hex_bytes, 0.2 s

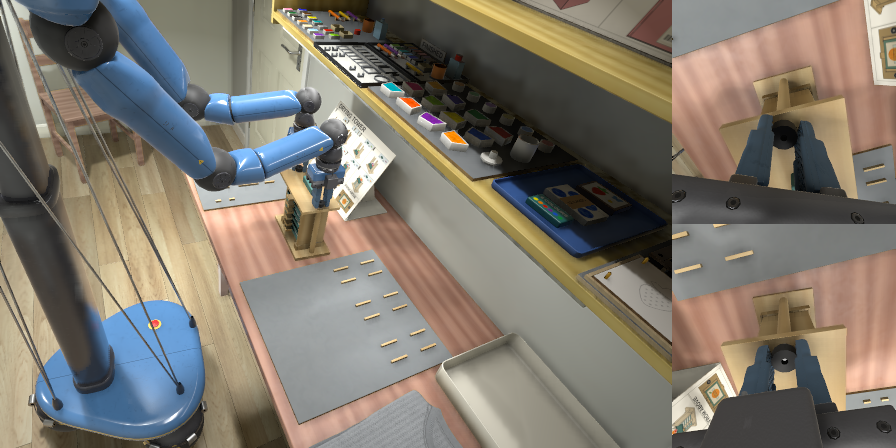R 79 735 967, 0 100 0, -91 0 -42, 23. L 6 735 1137, 0 100 0, 100 0 -4, 23. Base. Camera 954, 11 64 76, 99 -17 0

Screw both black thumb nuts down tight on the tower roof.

7FF801800815807CFFD058038058007F67E8D03D07800800800
